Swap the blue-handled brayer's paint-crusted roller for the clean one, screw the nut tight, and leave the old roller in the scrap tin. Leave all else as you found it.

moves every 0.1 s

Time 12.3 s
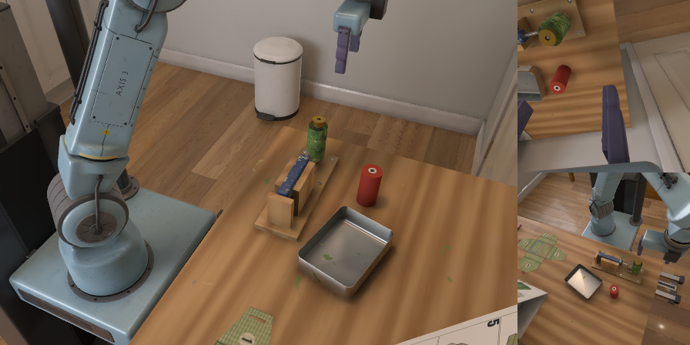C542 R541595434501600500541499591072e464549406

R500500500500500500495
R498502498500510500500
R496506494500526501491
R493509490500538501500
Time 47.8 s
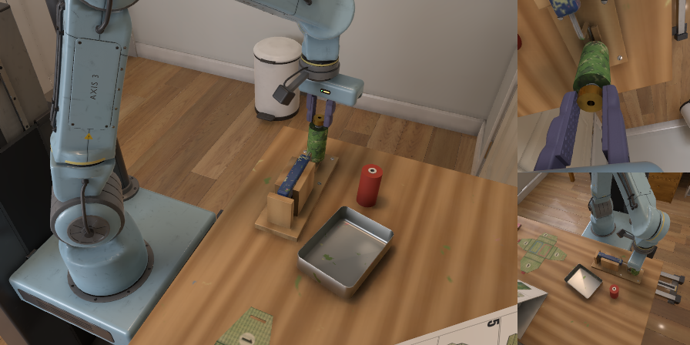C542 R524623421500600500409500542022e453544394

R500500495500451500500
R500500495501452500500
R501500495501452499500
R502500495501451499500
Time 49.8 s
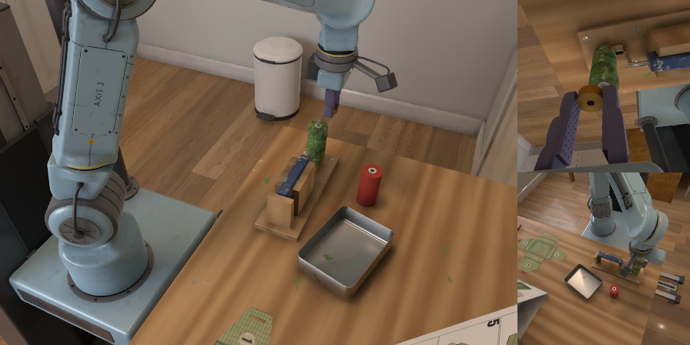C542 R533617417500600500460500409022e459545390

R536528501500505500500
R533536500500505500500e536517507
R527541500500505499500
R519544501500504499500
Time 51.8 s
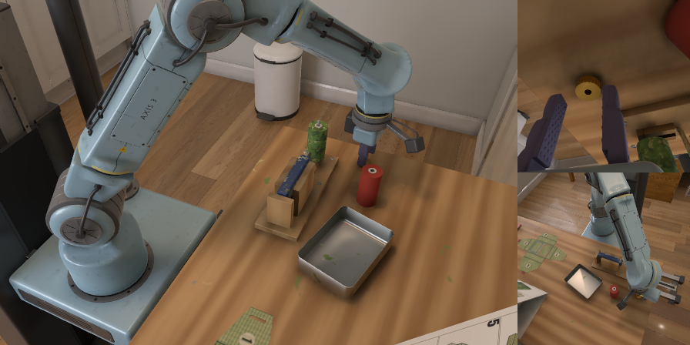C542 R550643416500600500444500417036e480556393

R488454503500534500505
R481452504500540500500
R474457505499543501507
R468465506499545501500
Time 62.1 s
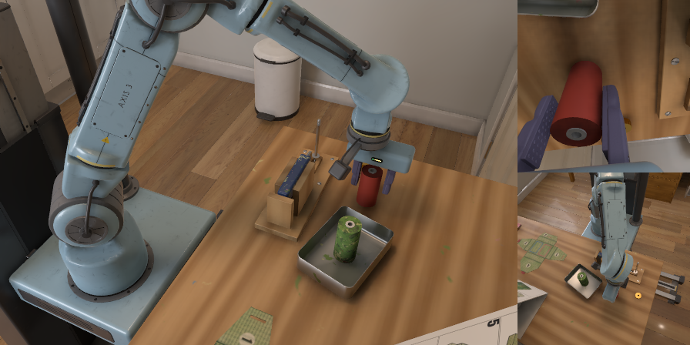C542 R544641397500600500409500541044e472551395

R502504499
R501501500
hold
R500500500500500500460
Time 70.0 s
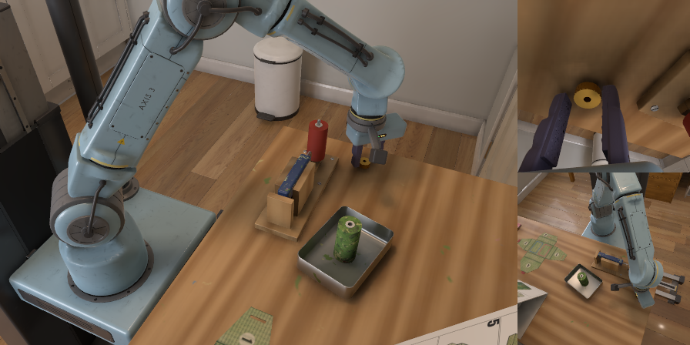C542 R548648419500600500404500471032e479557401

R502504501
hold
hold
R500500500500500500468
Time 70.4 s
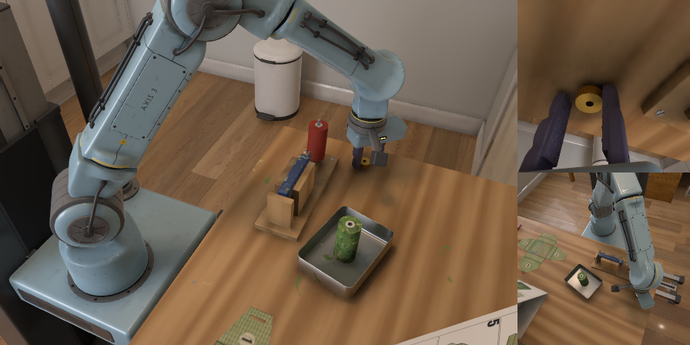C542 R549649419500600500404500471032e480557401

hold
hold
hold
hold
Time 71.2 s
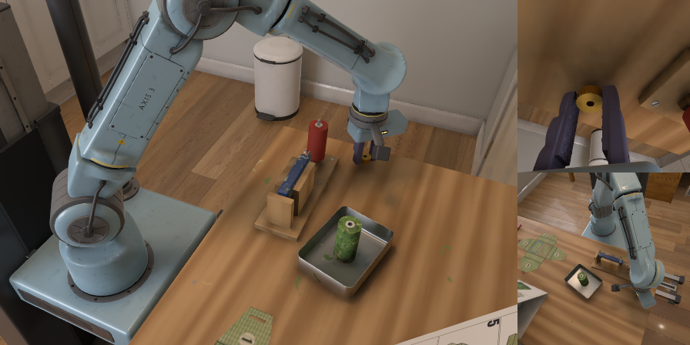C542 R548645419500600500405500468023e478556400

R492454499500483500500
R484450499500479500500
R476453499500476501500
R465460498500473501500
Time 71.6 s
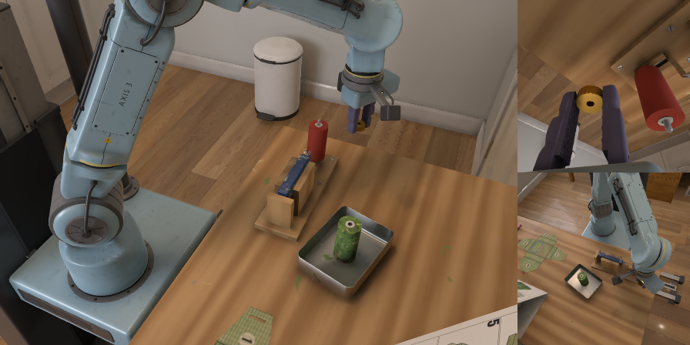C542 R542624419501600500419500441023e467549396

R459470497500472501500
R463482497500476500500
R473493498500483501500
R485498500500491501500
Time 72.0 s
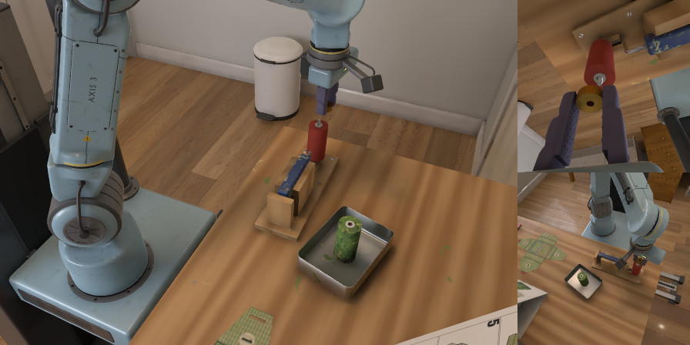C542 R527615418500600500445500417023e452543392

hold
hold
R500500500
R500501499
R500508499
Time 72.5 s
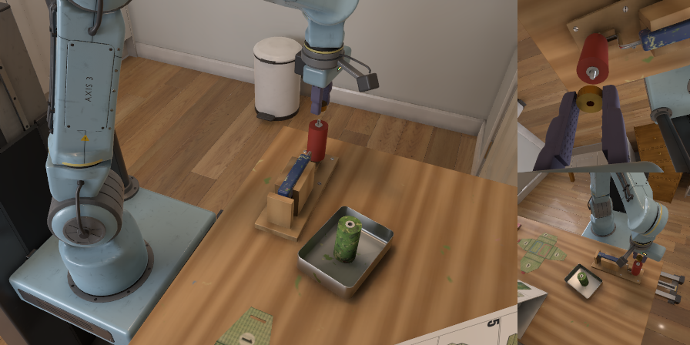C542 R525615418500600500447500415023e451543391

R500515500
R500514500
R500511500
R500509500
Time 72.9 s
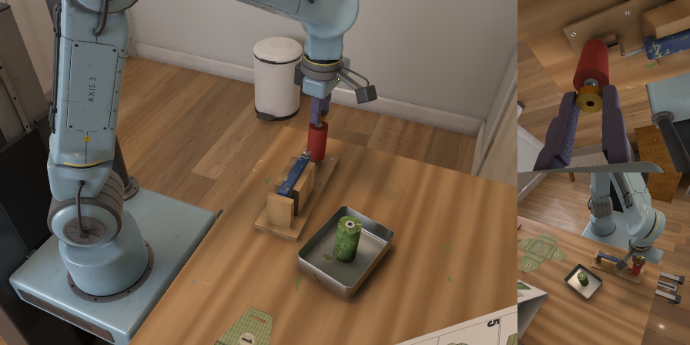C542 R525621417500600500447500415023e453543392

R500508500
R500505500
hold
hold
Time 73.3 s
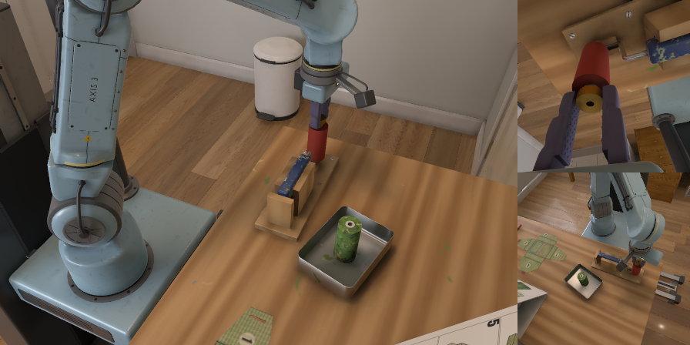C542 R525623418500600500447500415023e453543392

R499502501500514500500
R498502502500529500500
R498502503500540500500
R498502504500546500500
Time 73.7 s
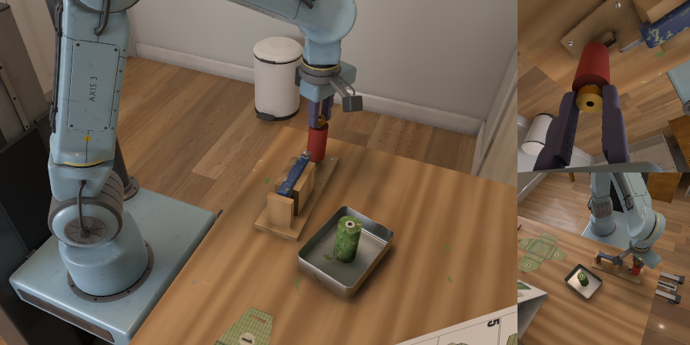C542 R525623418500600500420500440023e453543393

R498502504500549500500
R499502505500550500500
R500502505500550500500
R500502505499549500500e499501509
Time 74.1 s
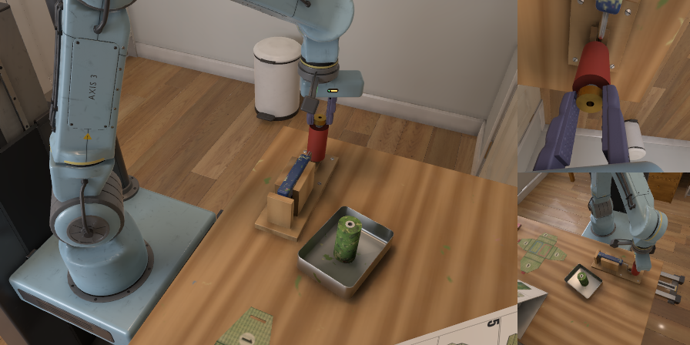C542 R524623420500600500400500510023e452543394

R501502504499550500500
R502502504500551500500
R503502504500552500500
R504502503500552501500
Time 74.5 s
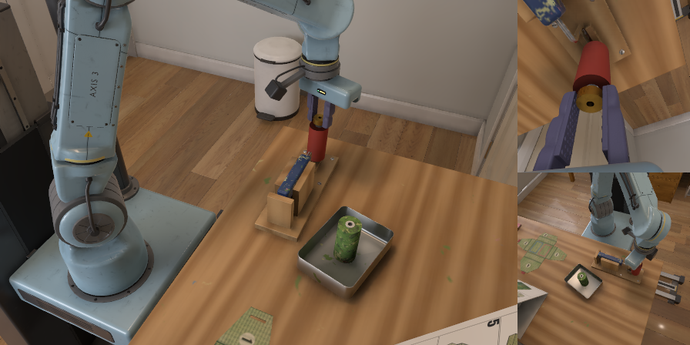C542 R525623422501600500434501575023e452544397

R504502502500552501500
R504502501500553501500
R504502501500553500500
R505502500500552500500
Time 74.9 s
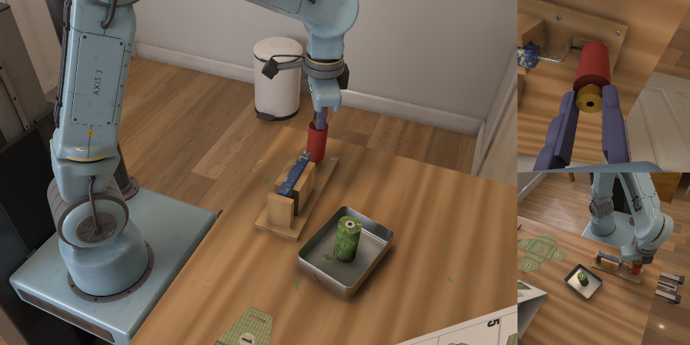C542 R527623423501600499506501600023e454545400

R505502499500553500500
R504502498501554500500
R504502497501554500500
R503502496501554500500e500501509
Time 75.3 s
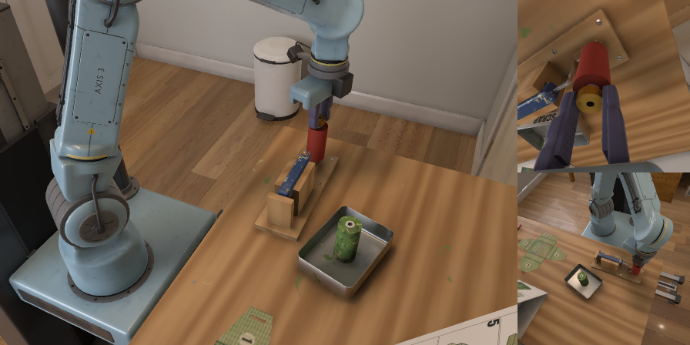C542 R529623422500600499576500565023e455545402

R502502496500554500500
R501502495500555500500
R501502495500555500500
R499502495500555500500
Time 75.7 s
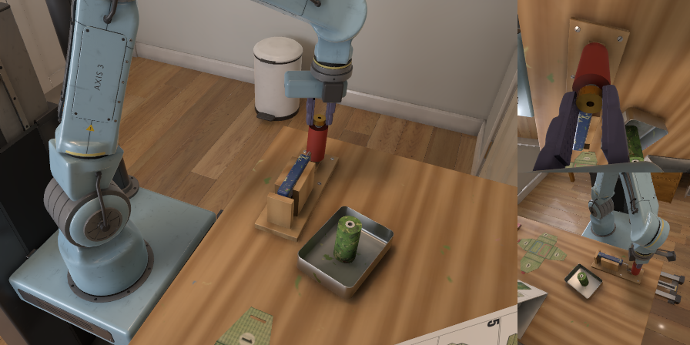C542 R530623420500600500599500490023e454545405

R498502496500554500500
R497502496500552500500
R497502497500545500500
R497502499500535500500
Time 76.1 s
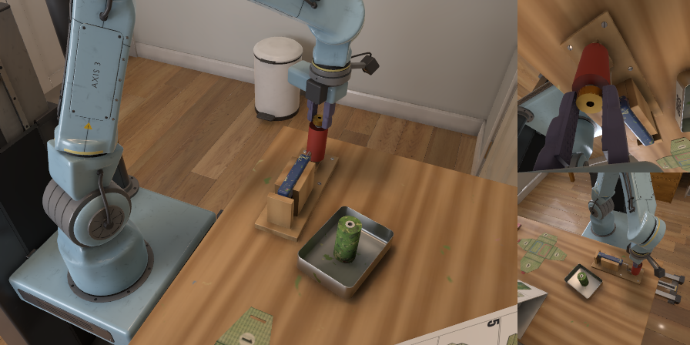C542 R529623418500600500566500425023e452545407

R498502500500519500500
R499502501500507500511
hold
hold
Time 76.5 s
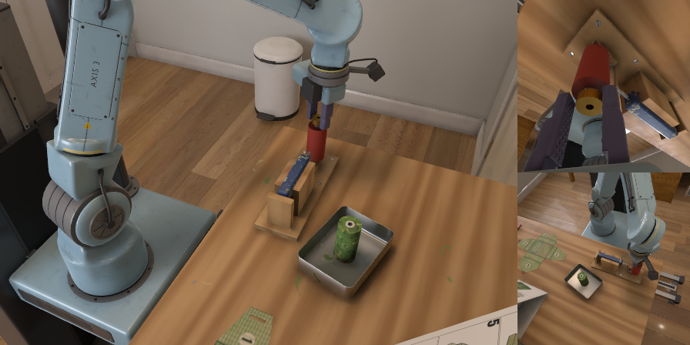C542 R528624418500600500552500414033e452545407

hold
R500499499500498500500
R503498498500490500500
R505497498500480500500
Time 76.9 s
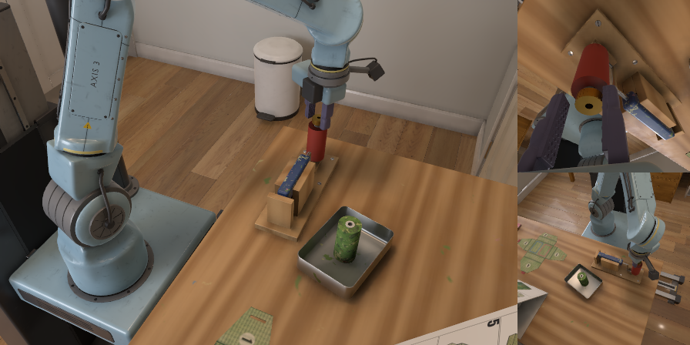C542 R529623417501600500557500418034e452545407

R506499501500466501500
R505500504501454501500
R504500506501447500500
R502499507501446500500
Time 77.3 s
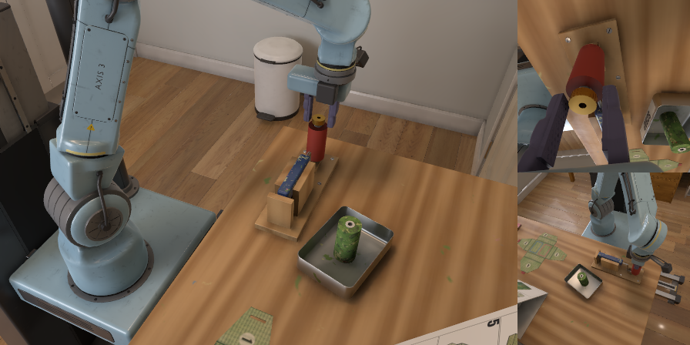C542 R531623419500600500594500467034e455546405

R501500508500445500500
R499501508500446500500
R497500508501445500500
R496500506500445500500
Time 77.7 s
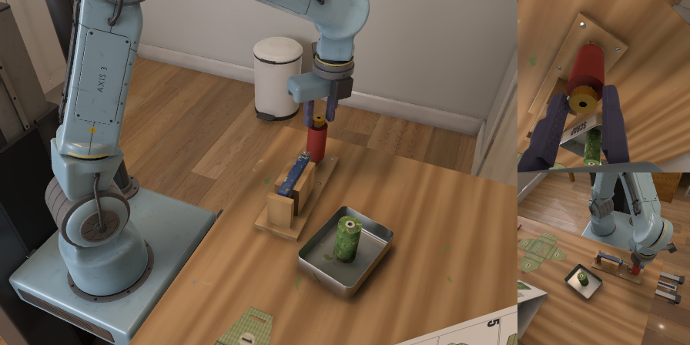C542 R531623422500600500588500547034e456546403

R495500505500445500500e497499498
R493500505500446500500
R493500504500446500500
R493500501501447500500
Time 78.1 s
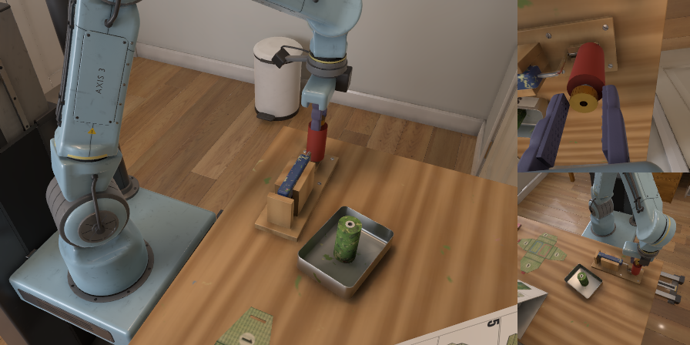C542 R528623424500600500525500597034e454545401

R493500500501448501500
R492500499500448500500
R493500498500448500500
R494499496500449500500
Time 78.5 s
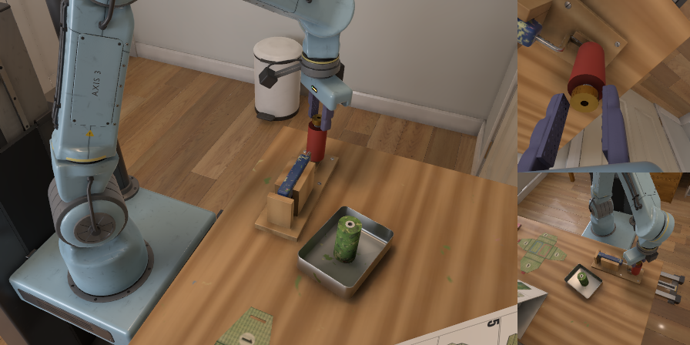C542 R525623424500600500449500586034e453544398

R495500494500450500500
R495500494501451500500
R497500494501452500500
R498500493500452500500
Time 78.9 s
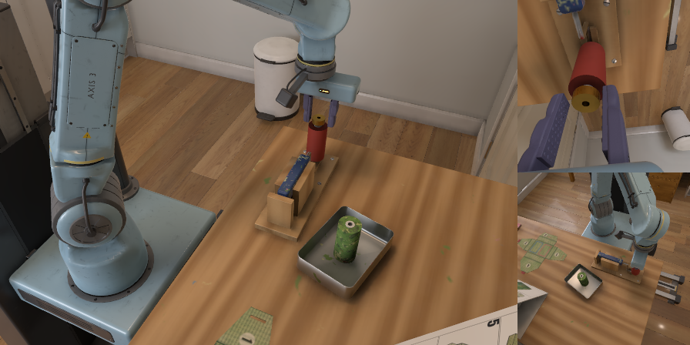C542 R523623421500600500404500529034e451543395

R499500493500452500500
R501500493500452500500
R503500493501452500500
R503499494501452501500
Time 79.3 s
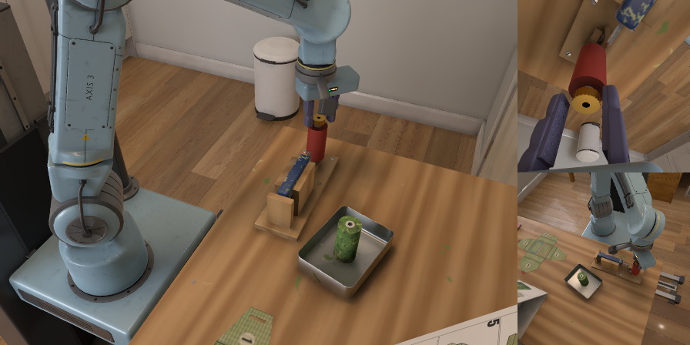C542 R523623418500600500409500458034e451543393

R503500495500456500500
R504500496500462500500
R503500497500474500500
R502500498500489500500
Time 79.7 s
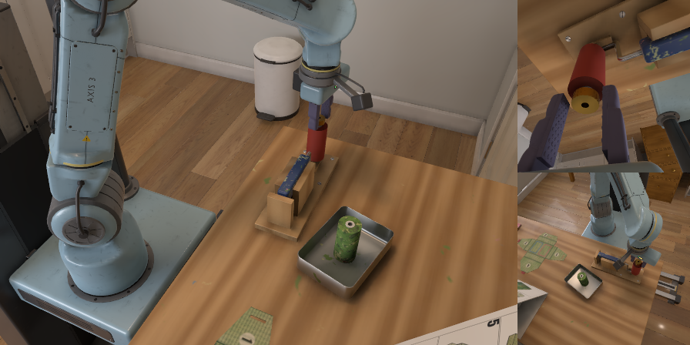C542 R525623416500600500445500417034e452543391

hold
hold
R501501503500500500497
R501501505500500500466
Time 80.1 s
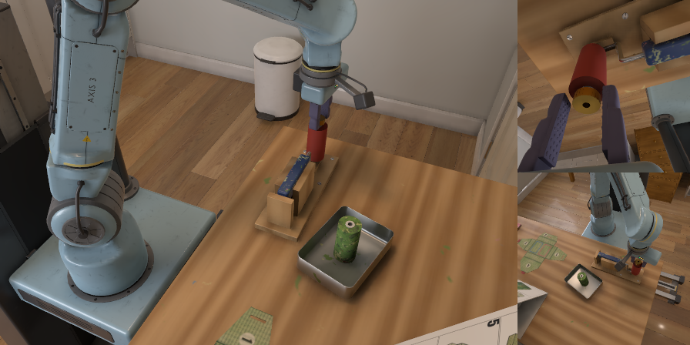C542 R525623417500600500447500415029e453543391

R501501504
hold
hold
R500500501501502500500
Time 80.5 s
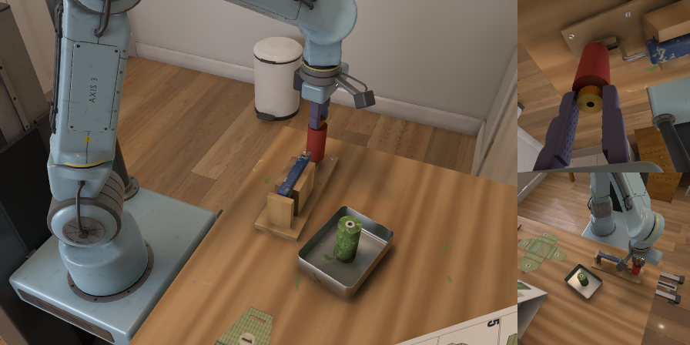C542 R525623417500600500446500416023e453543392

R499500501500514500500e498500505
R498500502500528500500
R497500504500539500500
R497500504500546500500
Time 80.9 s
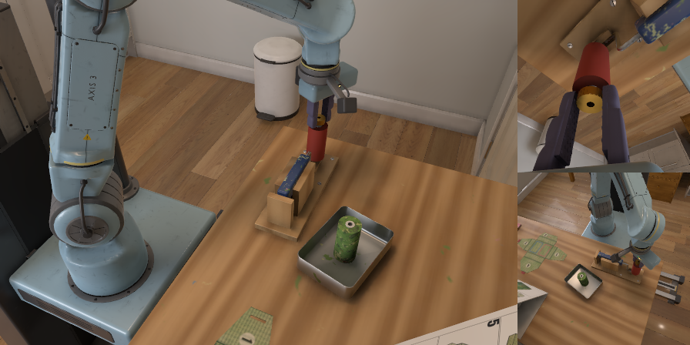C542 R524623418500600500415500448023e452543393

R498500505500549500500
R499500505500549500500
R500500505500548500500
R500500505499549500500
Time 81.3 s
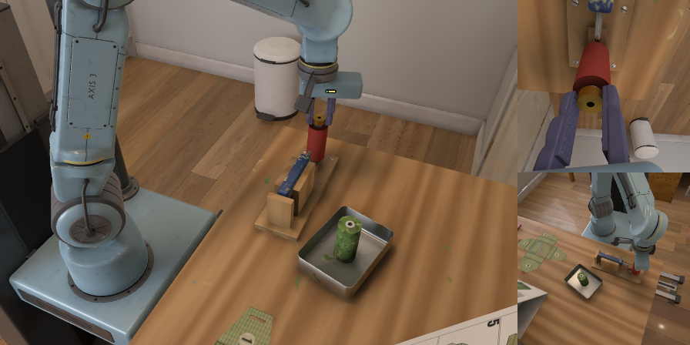C542 R524623421500600500402500519023e452543395

R501500505499550500500
R502500504500549500500
R503500504500549500500
R504501503500550501500
